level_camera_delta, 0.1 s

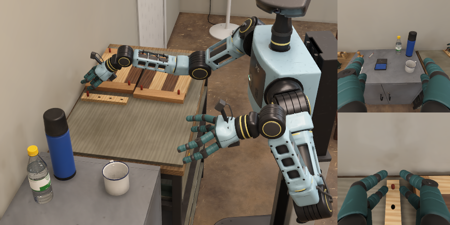R -351 1121 1704, -75 64 14, 18 0 98, 22, tips 19 -19 131, 19 19 131, -19 19 131, -19 -20 132. L 46 815 967, -91 38 17, 19 4 98, 112, tips 19 66 131, 19 -66 131, -19 -66 131, -19 66 131. Base. Camera 1222, -1 60 80, 100 1 0

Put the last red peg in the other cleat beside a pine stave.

R496505499500500500501t500500500i500500500m500501500r500500500 L500500500 B500500500
